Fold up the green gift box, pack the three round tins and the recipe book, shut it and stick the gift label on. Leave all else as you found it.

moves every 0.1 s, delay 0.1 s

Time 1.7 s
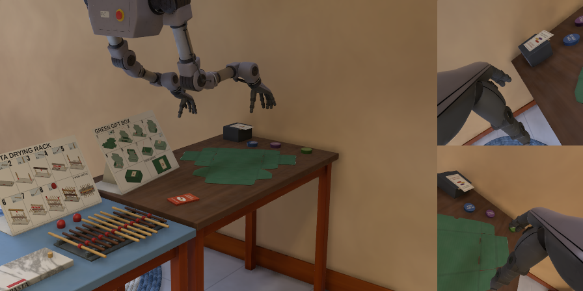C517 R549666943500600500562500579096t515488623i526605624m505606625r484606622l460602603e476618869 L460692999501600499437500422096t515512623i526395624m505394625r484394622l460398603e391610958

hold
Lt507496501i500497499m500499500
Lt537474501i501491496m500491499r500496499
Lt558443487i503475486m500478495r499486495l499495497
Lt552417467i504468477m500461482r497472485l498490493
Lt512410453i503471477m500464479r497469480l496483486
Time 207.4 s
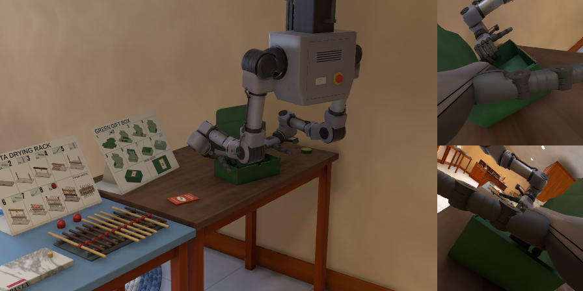C517 R552723912466590473430457444008t623507535i520534603m505527596r489544614l473539598e624676873 L511726880520598506423520439090t615502563i526394624m505400626r484393622l461399604e533676805

L500501499
hold
R500500500 L500500500m500499500
R500495500 L499494500
R500489501 L497487499501500500500
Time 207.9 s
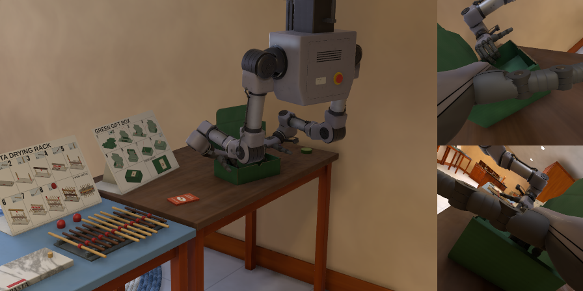C517 R552723911466590473430456444008t623507535i520534603m505527596r489544614l473539598e624675873 L511726880521598506423520439093t615502563i526394624m505394626r484393622l461399604e533676805

R505481505 L493477494
R515474510 L489468488
R528474515 L486465482
R537477520 L484466478
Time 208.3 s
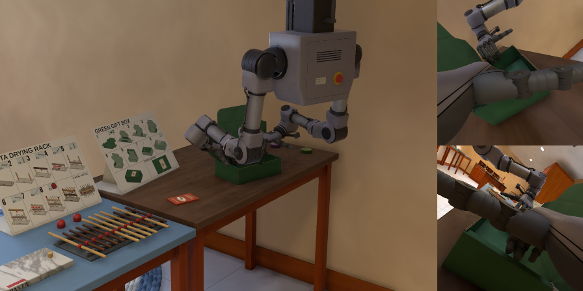C517 R555716913466590473430456444008t623507535i520534603m505527596r489544614l473539598e628675874 L508717877520598507423520439093t615502563i526394624m505394626r484393622l461399604e530677801

R530485515 L487477482
R514493507 L493490492
hold
hold
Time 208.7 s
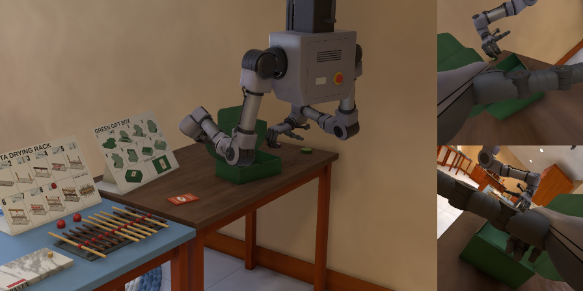C517 R566709919466590473430456444008t623507535i520534603m505527596r489544614l473539598e640673881 L504707871520598507423520439093t615502563i526394624m505394626r484393622l461399604e522676793

hold
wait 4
Rt500499501i500501501 L500501500
Rt494491522i501509510m500505506r500499499
Rt476481551i502528523m500521520r500493489l500498497
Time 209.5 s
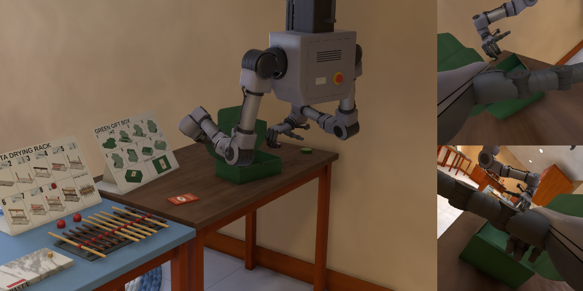C517 R566709919466590473430456444008t623508536i520534603m505527596r489544614l473539598e640673881 L504707871521598507423521439093t615502563i526394624m505394626r484393622l461399604e522676793

Rt449478568i504553523m500551529r500489471l501493484
Rt421486563i505560511m500563524r500494461l501495470
Rt416498541i504539501m500557510r499503464l500499470
Ri502519496l499505479
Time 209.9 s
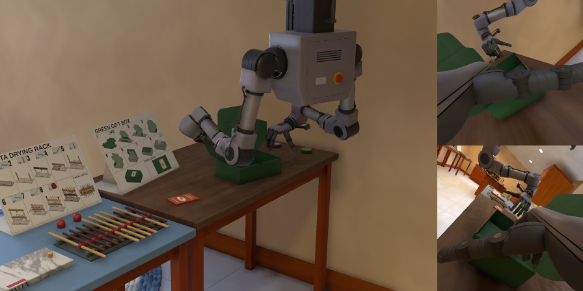C517 R566709919466590473430456444079t576483605i524583629m505571625r490534587l474533581e640673881 L504707871521598507423521439093t615502563i526394624m505394626r484393622l461399604e522676793

Ri501508498m500516498
Rt489502500l499502496
R500499500 L500499500
R500494500e500494500 L500494500e500494500
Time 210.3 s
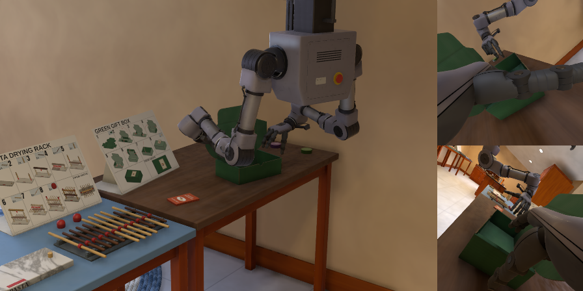C517 R566709919466590473430456444096t518488623i526605625m505605626r489540566l473537560e640673881 L504707871521598507423521439093t615502563i526394624m505394626r484393622l461399604e522676793

R500486500e500485500 L500486500e500485500
R500478500e500478500 L499478501e500479500
R500473500e501477501 L500473501e499477500
R500474500e501478501 L500473500e499478500
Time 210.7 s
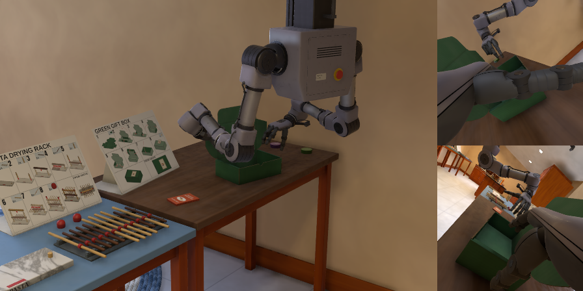C517 R566703919466590473430456444096t515488623i526605624m505606626r489540566l473537560e640668881 L503702871521598507423521439093t615502563i526394624m505394626r484393622l461399604e522671793

R500477500e500478501 L500476500e500478499
R500479500e500478500 L500479500e500478500
R500483500e499478500 L500484500e502478500
R500490500e498484500 L500491500e502484500
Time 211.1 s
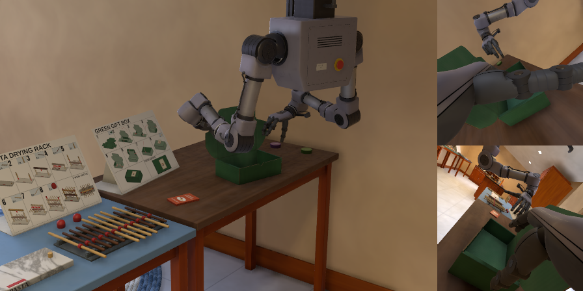C517 R566693919466590473430456444096t515488622i526605624m505606626r489540566l473537560e640659881 L503691871521598507423521439093t615502563i526394624m505394626r484393622l461399604e522662793

hold
hold
hold
hold
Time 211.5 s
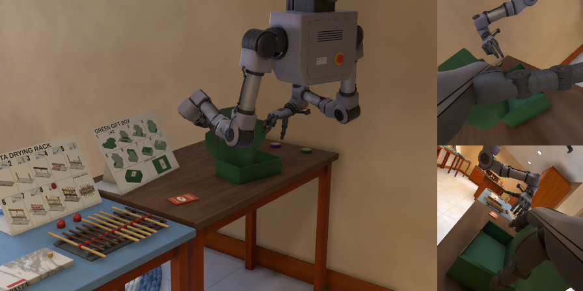C517 R566691919466590473430456444096t515488622i526605624m505606626r489540566l473537560e640655881 L503689871521598507423521439093t615502563i526394624m505394626r484393622l461399604e522658793

hold
R501502500500501500500t500504502i500499501m500496500
R503511502499506499500i500496501m500495500
R505521504498511498500
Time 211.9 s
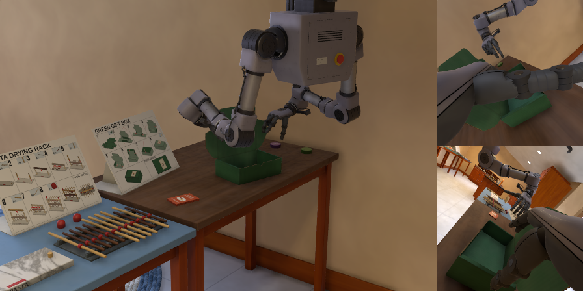C517 R566691919465590473429456445096t515489623i526605625m505604626r489540566l473537560e640655881 L503689871521598507423521439093t615502563i526394624m505394626r484393622l461399604e522658793

R507528505498516497500
R508530505498518496500
R509525506498519496500
R509517507498520496500
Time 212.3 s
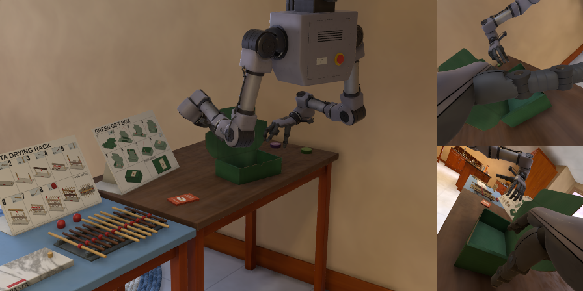C517 R569703921464591478417458464093t515492624i525597627m505601626r489540566l473537560e644656876 L503689871521598507423521439093t615502563i526394624m505394626r484393622l461399604e522658793

R509509508498519496500
R509503507498519496500
R509500508498519497500
R509500508498519497500
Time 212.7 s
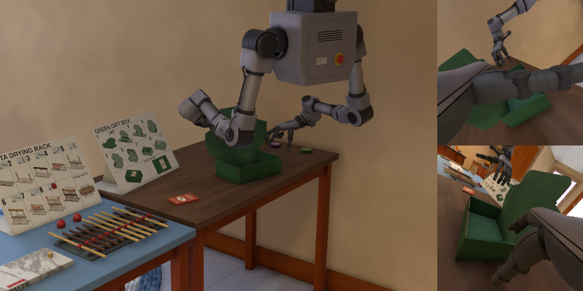C517 R572706925464592484408463490093t515492624i525597627m505601626r489540566l473537560e651655871 L503689871521598507423521439093t615502563i526394624m505394626r484393622l461399604e522658793

R509500509498519496500
R509500509498519496500
R509500510498519496500
R510500510497519496500
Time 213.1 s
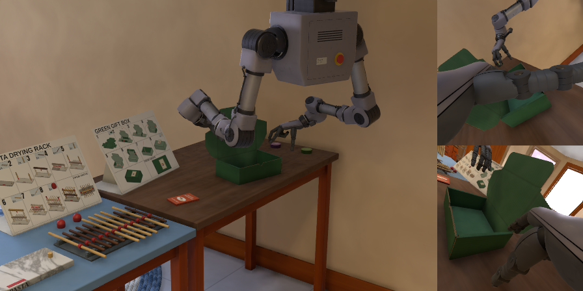C517 R576706929466593491407467516093t515492624i525597627m505601626r489540566l473537560e657655865 L503689871521598507423521439093t615502563i526394624m505394626r484393622l461399604e522658793

R510499511498519497500
R510500511498519496500
R510500512498518496500
R510500513498518496500
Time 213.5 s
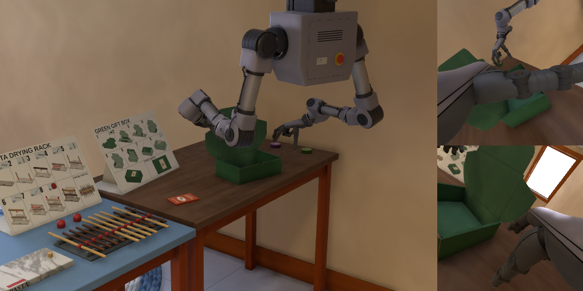C517 R581706934469595496413473542093t515492624i525597627m505601626r489540566l473537560e659655860 L503689871521598507423521439093t615502563i526394624m505394626r484393622l461399604e522658793

R511500514498518496500
R511500515498518496500
R512501516498518496500
R513502519498519496500
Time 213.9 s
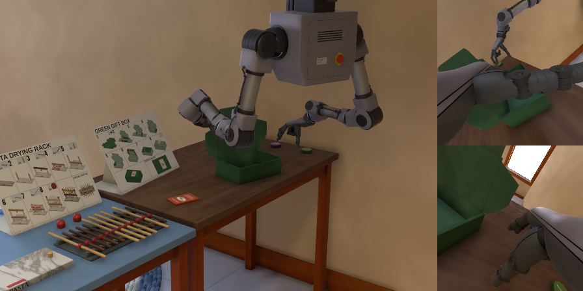C517 R585706940473596500426479564093t515492624i525597627m505601626r489540566l473537560e657655856 L503689871521598507423521439093t615502563i526394624m505394626r484393622l461399604e522658793

R514503521498519496500
R514504523497519495500
R515505525497520495500
R516505527498520495500 L500500500
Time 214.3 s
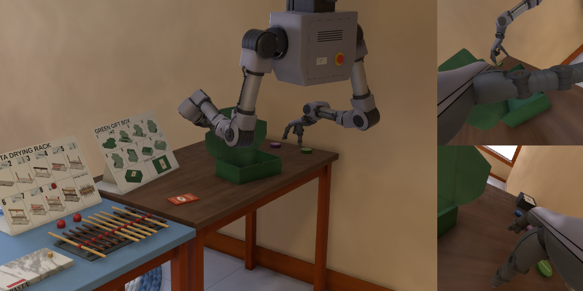C517 R591707949479598502444486582093t515492624i525597627m505601626r489540566l473537560e654656857 L503689871521598507423521439093t615502563i526394624m505394626r484393622l461399604e522658793

R516505527498519495500
R516506528498519495500
R516507529498520496500
R516507529498520496500
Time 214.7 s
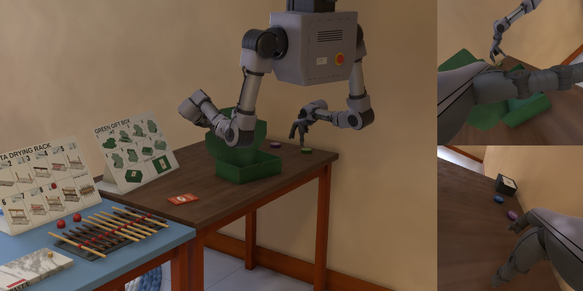C517 R598710960485599504469491595093t515492624i525597627m505601626r489540566l473537560e650657862 L503689871521598507423521439093t615502563i526394624m505394626r484393622l461399604e522658793

R516507528497519495500
R516506528497518495500
R516506528498517495500
R515506526498516496500
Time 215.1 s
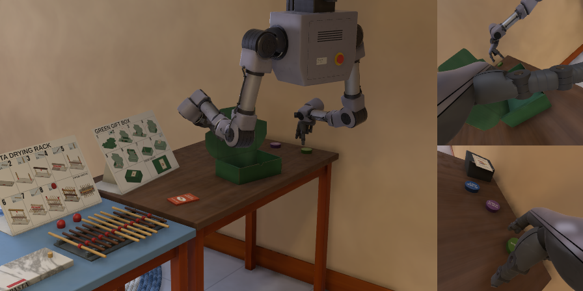C517 R605712972491600503494496600093t515492624i525597627m505601626r489540566l473537560e645657870 L503689871521598507423521439093t615502563i526394624m505394626r484393622l461399604e522658793

R514506525498515496500
R513506524498515496500
R512505521498513497500
R510505518499512497500
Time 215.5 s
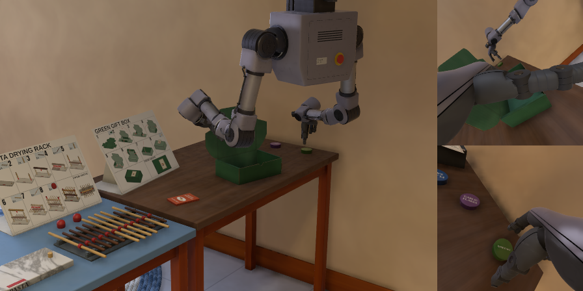C517 R611715982497600502515499599093t515492624i525597627m505601626r489540566l473537560e639655880 L503689871521598507423521439093t615502563i526394624m505394626r484393622l461399604e522658793

R510504516499510497500
R507503513499508498500
R504501507499505499500
hold
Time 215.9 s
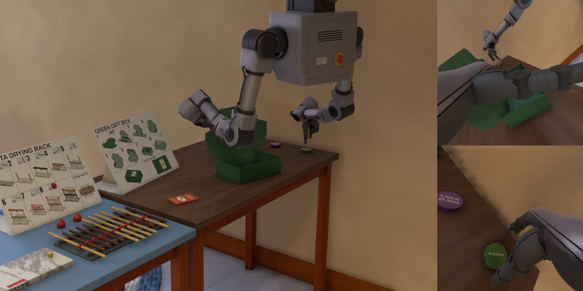C517 R614716988499600500528500596093t515492624i525597627m505601626r489540566l473537560e635653887 L503689871521598507423521439093t615502563i526394624m505394626r484393622l461399604e522658793

R500500500
hold
R501500500
R502500499 B500500501
R504500499 B501500502
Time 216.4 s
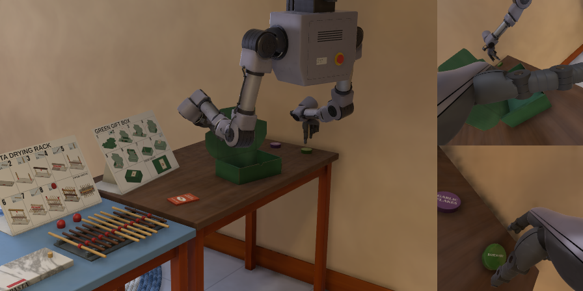C517 R615716988500600500529500596093t515492624i525597627m505601626r489540566l473537560e634653888 L503689871521598507423521439093t615502563i526394624m505394626r484393622l461399604e522658793

R506500499500501500500 B501500504
R508500498 B502501506
R511500496500502500500 B503501508
R513501496500502500500 B503501509
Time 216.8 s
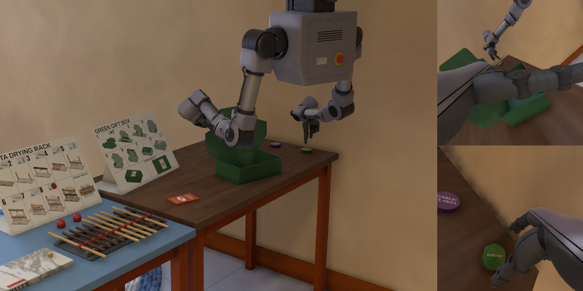C517 R615716988500600500529500596093t515492624i525597627m505601626r489540566l473537560e635653888 L503689870521598507424521439093t615502563i526394624m505394626r484393622l461399604e522658793

R515500497500502500500 B503501510
R518500495500502500500 B504501512
R519500494500503500500 B505502514
R521500495500503500500 B505502515
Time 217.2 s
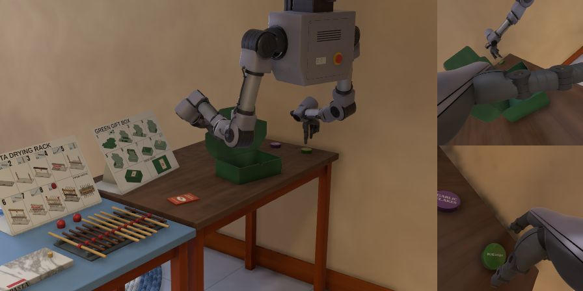C517 R615716988500600500529500596093t515492624i525597627m505601626r489540566l473537560e637653889 L500689868520598508426521436093t615502563i526394624m505394626r484393622l461399604e521658792

R523500494500503500500 B505502516
R527500492500504500500 B506502518
R527500492500504500500 B506502519
R528500492500504500500 B507502520
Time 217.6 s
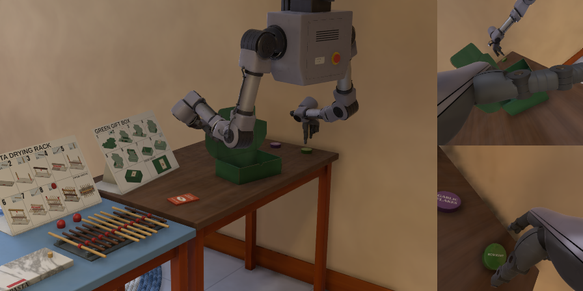C517 R615716988500600500529500596093t515492624i525597627m505601626r489540566l473537560e640653890 L496689866520598509429521433093t615502563i526394624m505394626r484393622l461399604e521658790

R531500491500504500500 B507502521
R532500491500504500500 B507502522
R533500491500504500500 B507502524
R533500491500504500500 B508503524
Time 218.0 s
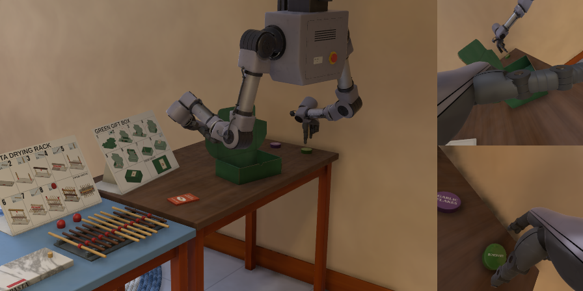C517 R614716988500600500529500596093t515492624i525597627m505601626r489540566l473537560e644651893 L490689862520598510433521429093t615502563i526394624m505394626r484393622l461399604e520658788

R535500491500505500500 B508503524
R535500490499505500500 B508503524
R537500490500505500500 B508502525
R537500490500505500500 B509503526
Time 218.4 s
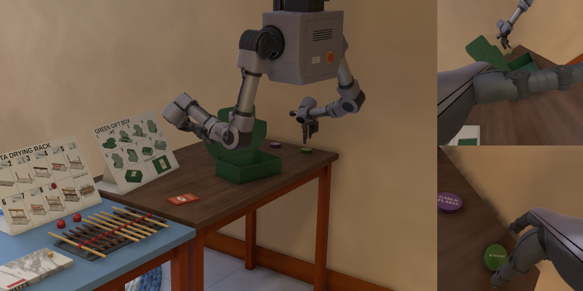C517 R614716988500600500529500596093t515492624i525597627m505601626r489540566l473537560e649646897 L484689856519598511438521424093t615502563i526394624m505394626r484393622l461399604e519658785

R537500490500505500500 B509503526
R536500490500505500500 B509503526
R537500489500505500500 B508503526
R538500490499505500500 B508503526
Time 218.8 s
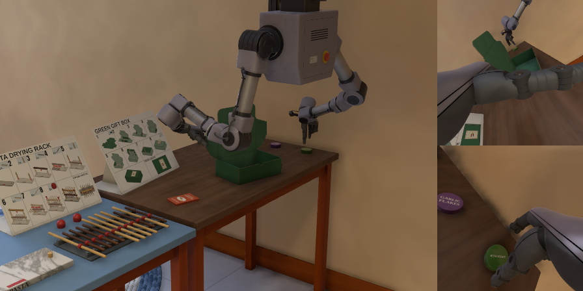C517 R613716988500600501528500596093t515492624i525597627m505601626r489540566l473537560e653638903 L479689851518598513444521420093t615502563i526394624m505394626r484393622l461399604e519658782

R536500490499505500500 B508503525
R535500490500505500500 B508502525
R534500491500504500500 B508502525
R535500491500505500500 B508502525
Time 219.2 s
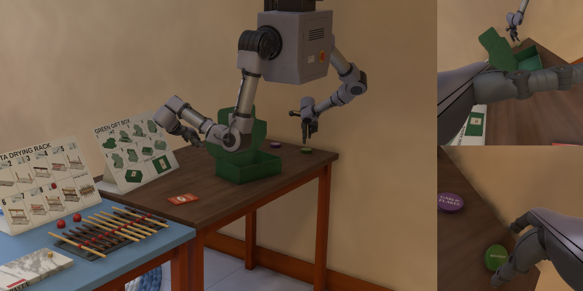C517 R613716988500600500528500596093t515492624i525597627m505601626r489540566l473537560e654629910 L474689845517598514450521416093t615502563i526394624m505394626r484393622l461399604e519658779

R533500491500505500500 B508503524
R532500491500504500500 B508503522
R530500492499504500500 B507503521
R530500492499504499500 B507502520
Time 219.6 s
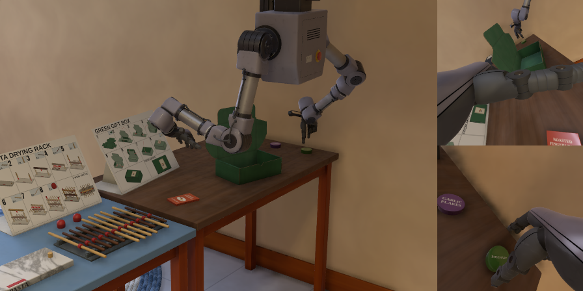C517 R612716989499600501528500596093t515492624i525597627m505601626r489540566l473537560e652619917 L469689838516598515456521413093t615502563i526394624m505394626r484393622l461399604e518658776

R528500493500504500500 B506502520
R527500493500504500500 B506502519
R525499494500503500500 B506502518
R522500494500503500500 B505501516
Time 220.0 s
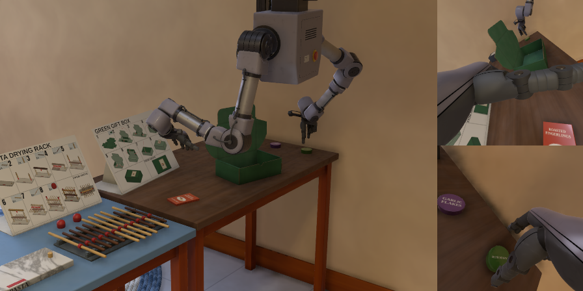C517 R612716989500600500528500596093t515492624i525597627m505601626r489540566l473537560e648612924 L466689833515598516461521410093t615502563i526394624m505394626r484393622l461399604e519658773

R520500495500503500500 B505501514
R519500495 B504501512
R516500496500502500500 B504502511
R514500497500502500500 B503501510
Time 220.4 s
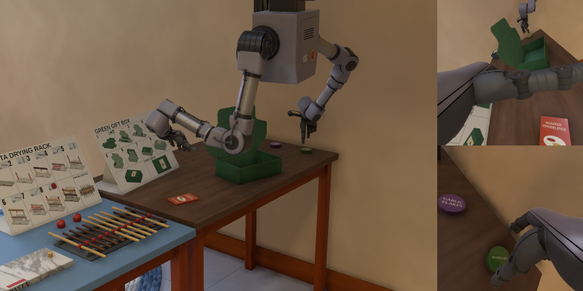C517 R611716989500600500527500596093t515492624i525597627m505601626r489540566l473537560e645607928 L464689829514598517464521409093t615502563i526394624m505394626r484393622l461399604e519658772

R511500497 B503501508
R510500498500501499500 B502501507
R507500498 B501501505
R504500498500501500500
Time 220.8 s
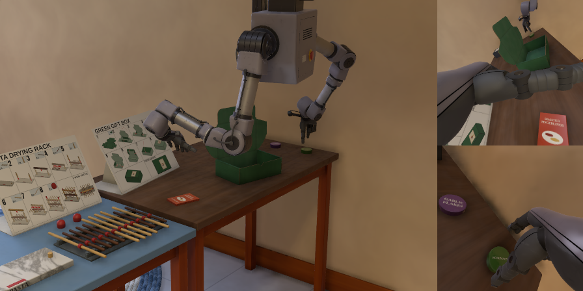C517 R611716989500600500527500596093t515492624i525597627m505601626r489540566l473537560e642605930 L462689827514598517467521408093t615502563i526394624m505394626r484393622l461399604e519658771

hold
hold
hold
R505513499500501500500t500501500i501506498
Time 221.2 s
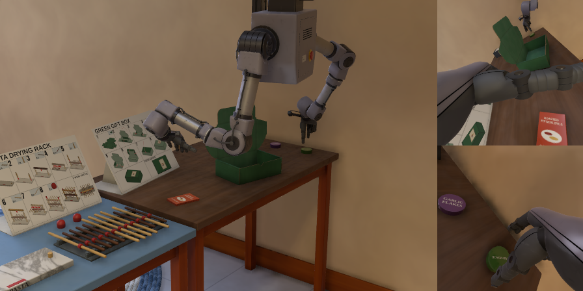C517 R611716989500600500527500596093t515492624i525597627m505601626r489540566l473537560e642604930 L462689826514598517467521408093t615502563i526394624m505394626r484393622l461399604e519658770

R509525499t500505500i500502498m500496499
R509532496t500508500i500498499m500492500
R505528497500501500500t500510500i500495499m500490500
R502520500t500510500i500497498m500489500
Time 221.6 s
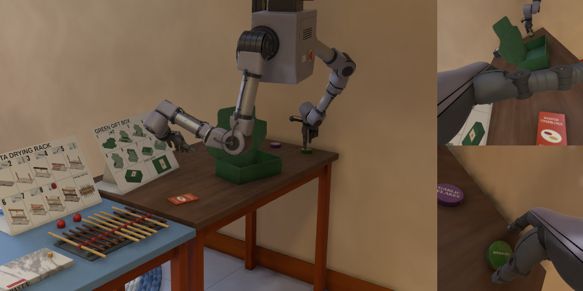C517 R614724988500600500528500596085t515497625i525595627m505598625r489540566l473537560e641615922 L462689826514598517467520408093t615502563i526394624m505394626r484393622l461399604e519658770

R500513500t500511500m500489500
R500506500t500511500i500497499m500489500
Rt500511500i499494500m500489500
Rt500503500i499491500m500495500
